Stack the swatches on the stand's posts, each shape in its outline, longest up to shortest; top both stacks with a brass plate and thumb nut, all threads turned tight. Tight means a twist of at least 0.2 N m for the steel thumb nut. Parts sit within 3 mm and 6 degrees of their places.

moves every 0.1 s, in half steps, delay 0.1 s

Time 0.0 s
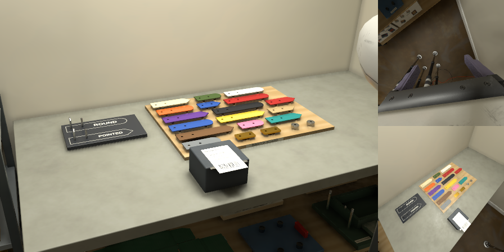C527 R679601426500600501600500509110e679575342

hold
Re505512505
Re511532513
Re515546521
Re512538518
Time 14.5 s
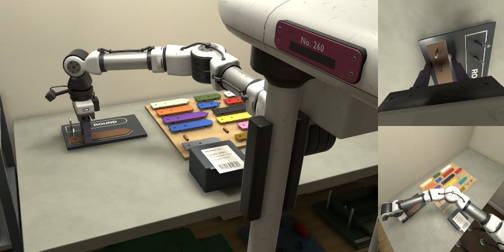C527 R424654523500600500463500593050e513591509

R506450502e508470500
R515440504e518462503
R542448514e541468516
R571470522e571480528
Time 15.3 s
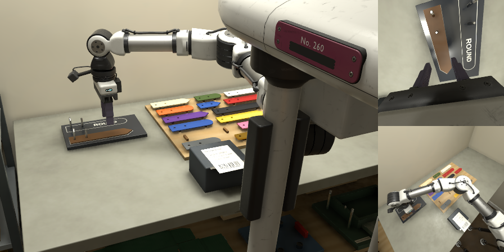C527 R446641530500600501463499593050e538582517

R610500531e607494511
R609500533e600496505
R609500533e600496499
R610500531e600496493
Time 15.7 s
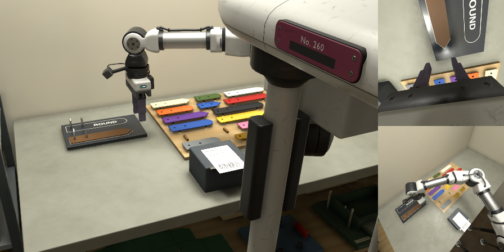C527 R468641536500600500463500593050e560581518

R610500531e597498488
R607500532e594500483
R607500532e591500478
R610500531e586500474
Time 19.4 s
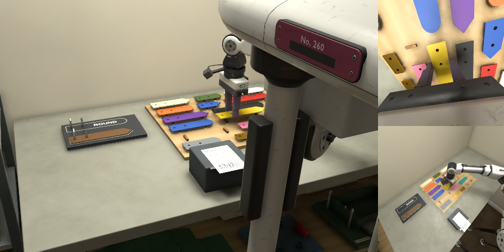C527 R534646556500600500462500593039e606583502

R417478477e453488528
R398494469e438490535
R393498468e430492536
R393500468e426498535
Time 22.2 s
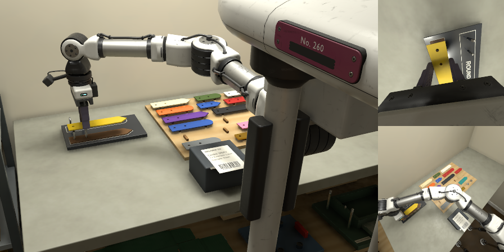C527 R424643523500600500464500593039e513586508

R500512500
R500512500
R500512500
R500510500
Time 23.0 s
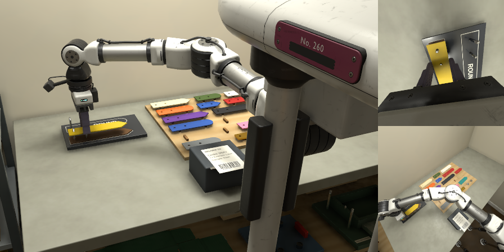C527 R423648523500600500464500593039e513588508

R500512500
R500510500
R500510500
R500510500
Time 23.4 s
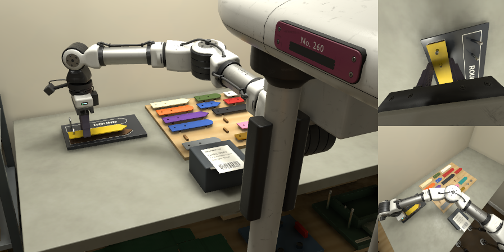C527 R423650523500600500464500593039e513589509

R500510500
R500510500
R500512500
R500512500500500500511
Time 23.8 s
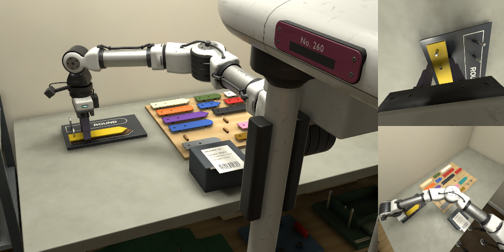C527 R423652523500600500464500593039e513590509

hold
hold
hold
hold
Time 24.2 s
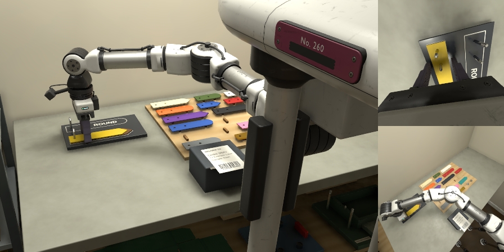C527 R423653523500600500464500593050e513591509

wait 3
R500488500
R502476501
R505456504
R514446508e516466502
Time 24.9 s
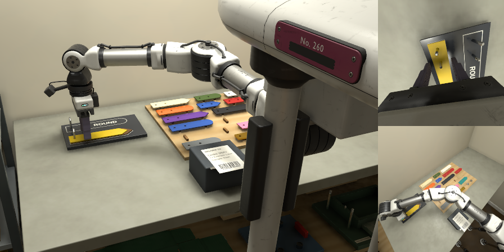C527 R424648523500600500464500593050e513589509

R536452519
R563470528
R582488540
R591496544e589490529
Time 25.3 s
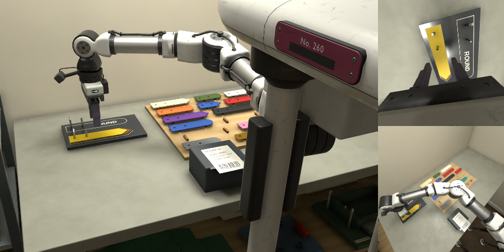C527 R435641529500600500464500593050e524584513

R595500545e595490525
R598500544e592492520
R598500544e589494515
R597500546e587496510
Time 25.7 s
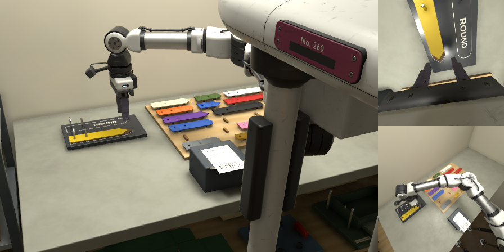C527 R455641538500600500464500593050e543582518

R595500545500498500500e586496505
R595500545e581498502
R595500545e580500497
R595502545e576502494
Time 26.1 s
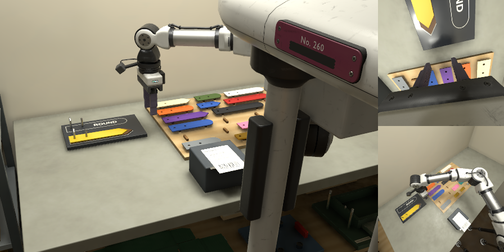C527 R475641548500600500463499593050e561582518

R588508541e566504494
R575514536e556508493
R550520522
R526520511
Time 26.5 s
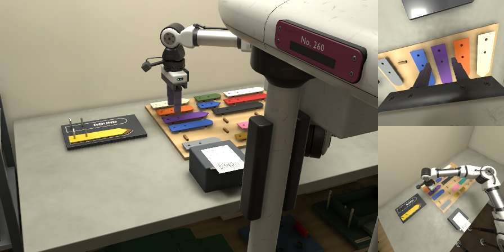C527 R491644555500600500463500593050e573583517

R508514502
hold
hold
hold
R500512500
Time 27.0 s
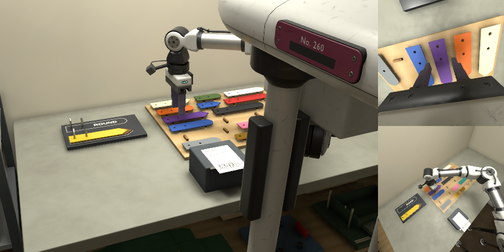C527 R492646555500600500463500593050e574584517

R498524499500498500500
R498530499
R498528499
R500522500
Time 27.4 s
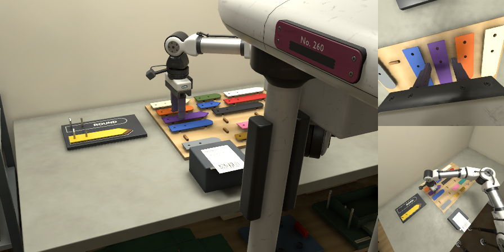C527 R491651555500600500463500593050e573587517

R500514500
hold
R500502500
R500500500500500500480
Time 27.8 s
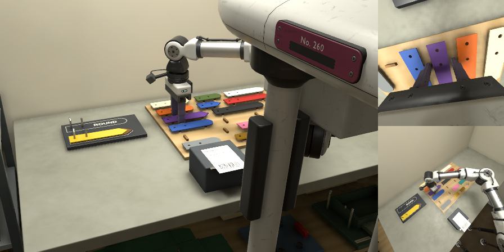C527 R491653555500600500463500593050e573588517

hold
hold
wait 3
R500498500
R500488500e498488499
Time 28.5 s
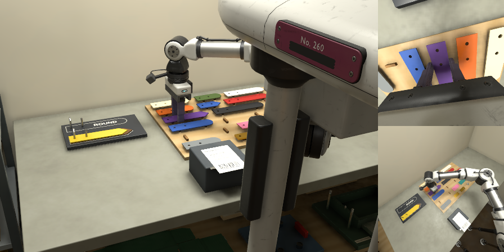C527 R491653555500600500463500593039e573589517

R498474499e499478498
R492456498
R480446490
R456456479
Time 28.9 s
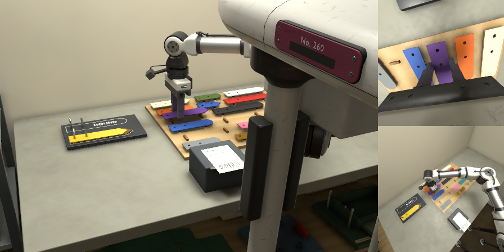C527 R490646555500600500463500593039e572584517

R433476467e448488506
R414492459e431494508
R406498457e424494506
R403500454e420498503
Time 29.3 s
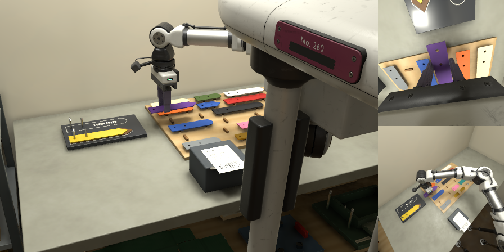C527 R476641548500600500462500593039e559582518

R403500454500502500500e415500499
R401500453e414504495
R401500453e411502490
R403500454e411504485
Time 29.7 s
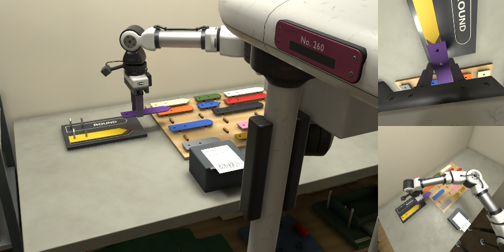C527 R455642538500600500463500593039e541582517

R405498455e410504481
R406500457e413506476
R410500458e414506472
R423504464e429508472
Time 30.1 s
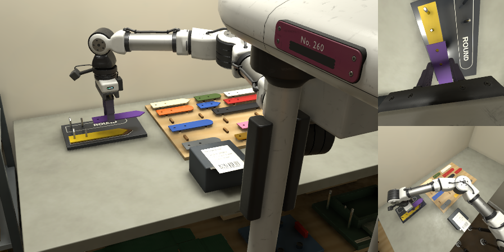C527 R436641529500600500463501593039e522584512

R440504471e442506476
R459506482
R476508489
hold
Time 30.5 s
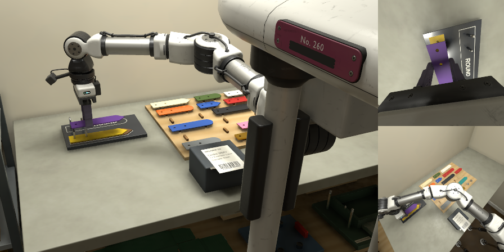C527 R424642523500600500463501593039e513585508

hold
hold
hold
R500500500
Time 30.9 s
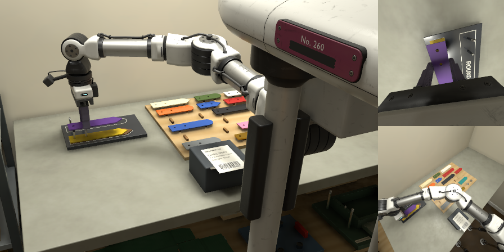C527 R424643523500600500463500593039e513585508

R498504499500502500500
R498508499
R500512500
R500512500
R500512500
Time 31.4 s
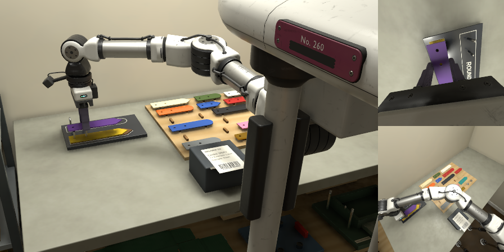C527 R424645523500600500464500593039e513586508

R500512500
R500512500
R500512500
R500510500
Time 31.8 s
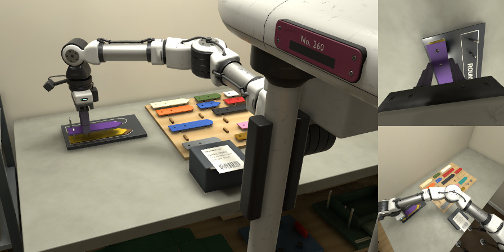C527 R424647523500600500464500593039e513588509

R500510500
R500512500
R500512500
R500512500
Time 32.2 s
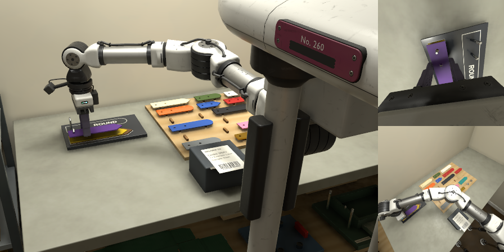C527 R423650523500600500464500593039e513589509

R500512500
R500512500
R500510500500500500511
R500506500
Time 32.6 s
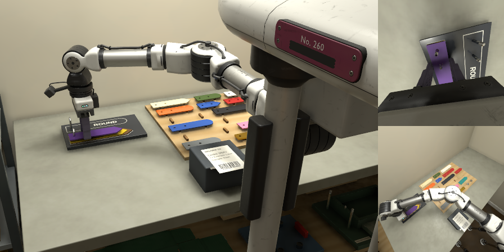C527 R423652523500600500464500593039e513590509

hold
hold
hold
hold
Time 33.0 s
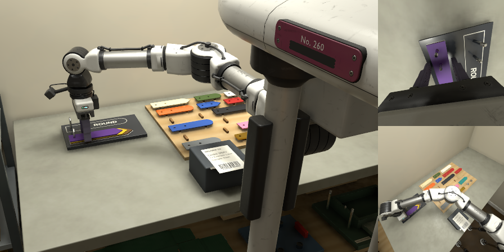C527 R423653523500600500464500593050e513591509

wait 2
R500488500
R502472501e502478499
R507454506
R516446517
R537458539
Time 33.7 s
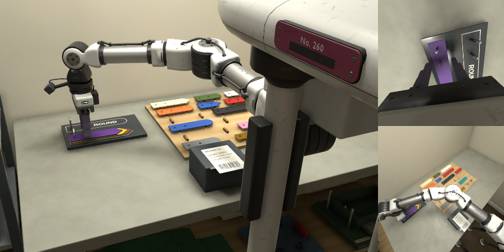C527 R424646524500600500464500593050e514586509

R557478562
R570492576e556492524
R575498581e558496523
R576500584e557500520
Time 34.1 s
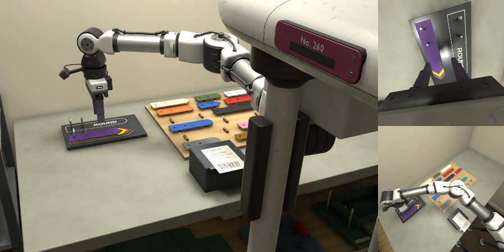C527 R436641537500600500464500593050e525584514

R576502584e551500517
R576500584
R577498582500498500500
R579500582
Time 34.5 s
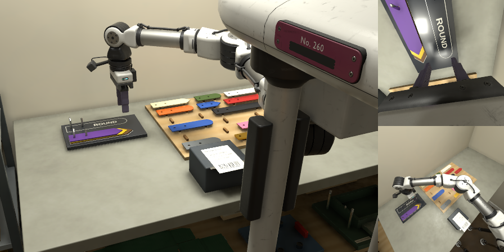C527 R452641554500600500464500593050e535585517

R578502584e533500507
R576500584
R575500581
R572506576
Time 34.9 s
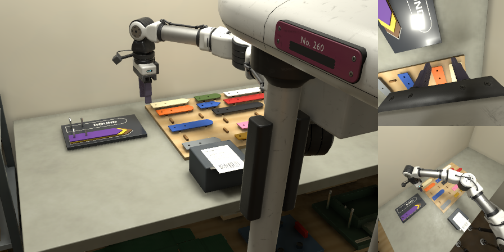C527 R468641571500600499463500593050e541586518

R562514567
R541520545
R521522522
R508514508
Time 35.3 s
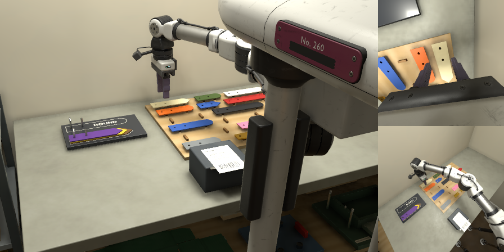C527 R479644583500600499463501593050e542589518

hold
hold
hold
R498512499
R499524498e502504501
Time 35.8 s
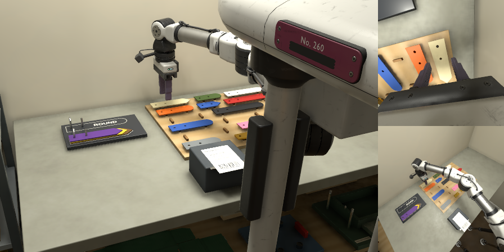C527 R480646584500600500463500593050e542590519

R499532498500498500500
R498528499
R500522500
R500512500
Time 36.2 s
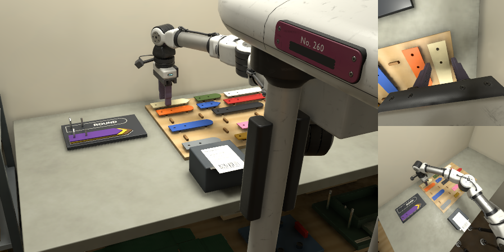C527 R480652583500600500462500593050e543592519

R500506500
hold
hold
R500500500500500500479
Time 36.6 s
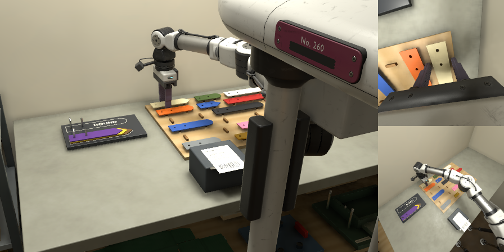C527 R480653583500600500463500593050e543593519

hold
hold
hold
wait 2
R500496500
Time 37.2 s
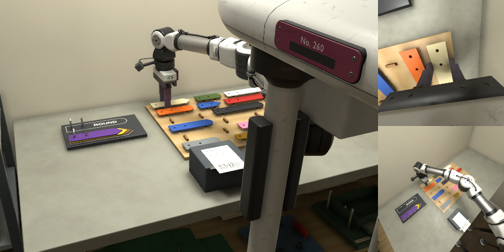C527 R480653584500600500463500593039e543593519

R500486500
R499472498
R492454492
R481442480
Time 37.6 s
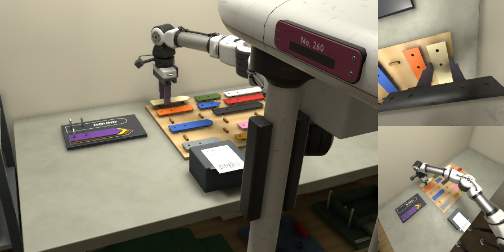C527 R479648583500600500463500593039e543590519

R458454457e495468495
R441478436
R428494422
R424500416
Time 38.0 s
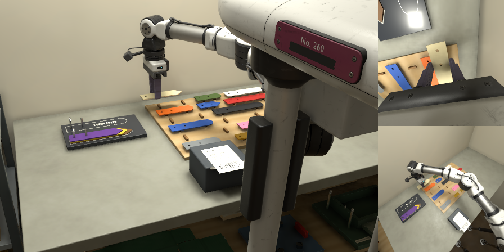C527 R468641571500600500463500593039e541586518

R420500413e471492494
R422500416500502500500e463488492
R422498416
R422500416
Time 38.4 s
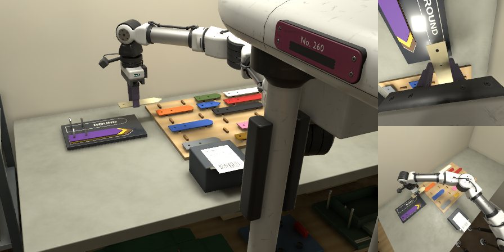C527 R452641553500600500463500593039e534584516

R422502416
R422502416e445498482
R423500418e439494479
R427498421e440496477
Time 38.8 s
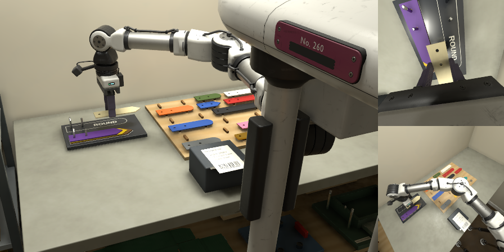C527 R436641536500600500463500593039e523584513

R436502432e450502478
R449504444e460500480
R467506464e473502486
R481506480
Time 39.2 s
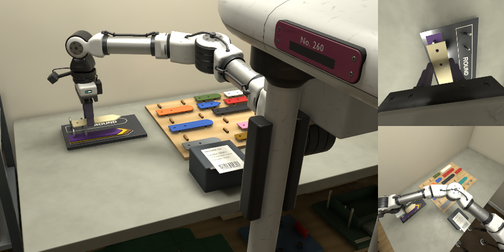C527 R425642524500600500463500593039e514584509

R492506492
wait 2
R500500500
hold
R500504500500502500500
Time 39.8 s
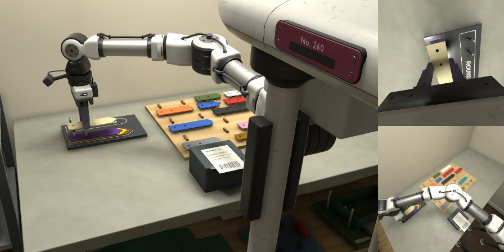C527 R424643523500600500463500593039e513585508

R499508502
R499512502
R500512500
R500510500
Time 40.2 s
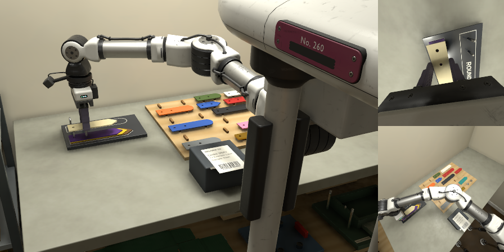C527 R424645523500600500464500593039e513586508

R500510500
R500512500
R500512500
R500512500
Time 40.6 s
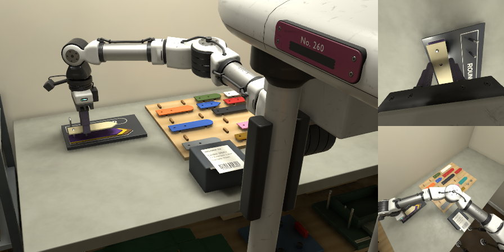C527 R424647523500600500464500593039e513587509

R500510500
R500510500
R500510500
R500512500
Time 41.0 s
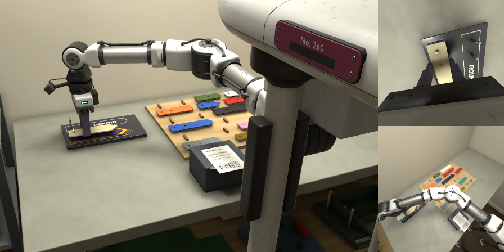C527 R423649523500600500464500593039e513589509

R500512500
R500510500
R500510500500500500511
hold
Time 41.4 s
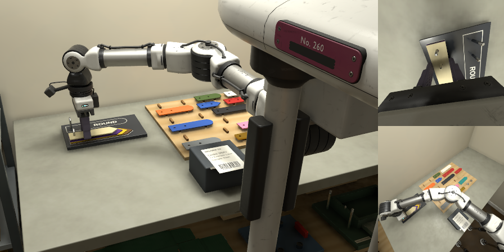C527 R423652523500600500464500593039e513590509

hold
hold
hold
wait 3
R500488500
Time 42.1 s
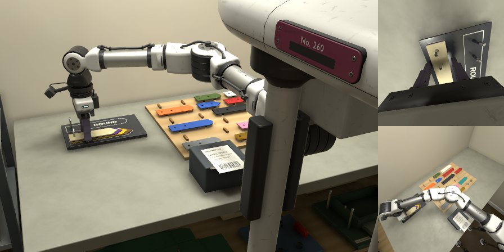C527 R423652523500600500464500593050e513590509

R502472501
R512454503e512474503
R527448506e526466509
R557460512e558470523
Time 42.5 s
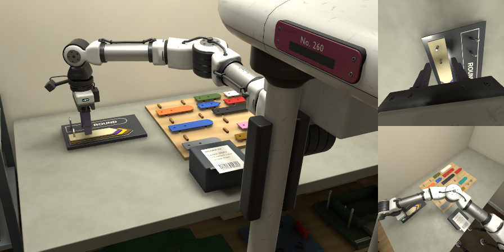C527 R426644524500600500464500593050e515585510

R586480518e588480533
R606494523e604488535
R609498524e610490529
R612500523e608494522
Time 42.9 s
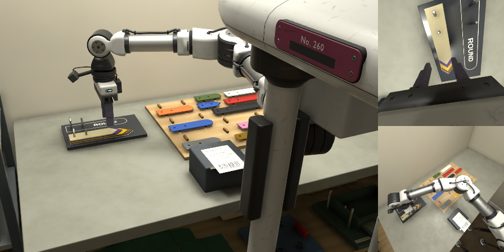C527 R446641528500600500464499593050e536582516

R614500524e610492514
R614500524e608494507
R614500524e606494501
R612500523e604496494
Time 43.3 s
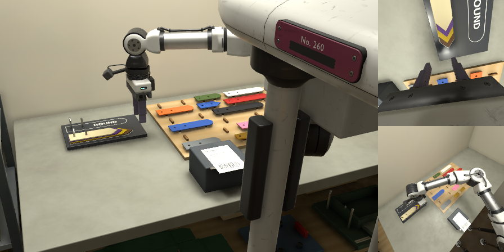C527 R469641533500600501464499593050e559581518

R612500523e603498487
R612500523e600500482
R611500525498498499500e600500476
R611500525e595500471
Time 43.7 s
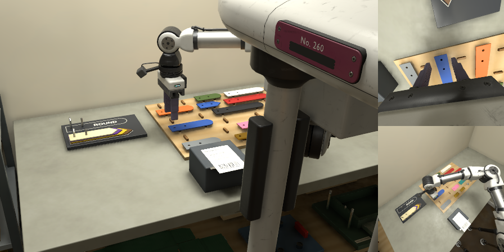C527 R492641538500600500464499593050e580580515

R612502523e593500466
R612500523e587500462
R612500523e585500457
R612500523e579506456
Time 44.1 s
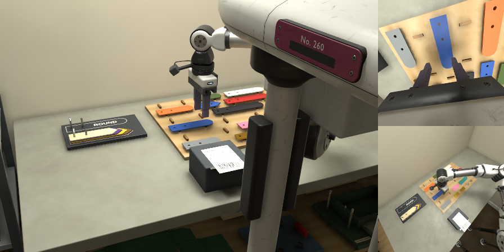C527 R516641543500600500463500593050e599580507

R611500525e573508454
R611500525e567506452
R611500525e564504449
R611500525e558502450
